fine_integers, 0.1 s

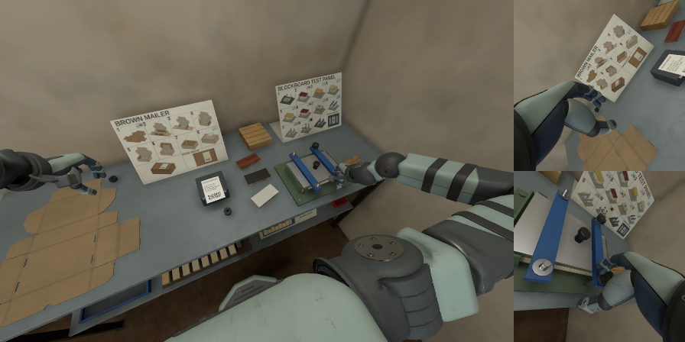R 362 -490 110, 1 0 -100, 83 -56 0, 61, tips 13 1 104, 20 77 106, 7 73 105, -8 34 55. L 484 246 348, 0 0 -100, -99 17 -1, 36, tips 12 -15 104, 20 -63 105, 6 -63 105, -8 -34 55. Base. Head -23 53. Camera 121 -26 696, 56 -24 -80, -39 -92 0
36200,-48973,10958,-27751,-14714,-122,6092,1254,122,10436,1960,7697,10590,656,7252,10460,-826,3359,5531,48381,24564,34785,-20262,23983,-83,3559,1229,-1516,10426,2024,-6322,10532,557,-6347,10536,-830,-3404,5504,0,0,0,-3982,9188

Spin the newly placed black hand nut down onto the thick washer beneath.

35806,-51463,10751,-27704,-14680,-58,6684,1268,143,10427,1941,7685,10587,703,8467,10504,-828,3358,5541,48495,24291,34827,-20260,23986,-55,3532,1217,-1543,10423,2029,-6326,10530,553,-6370,10532,-828,-3407,5463,50,-5,0,-3977,9187
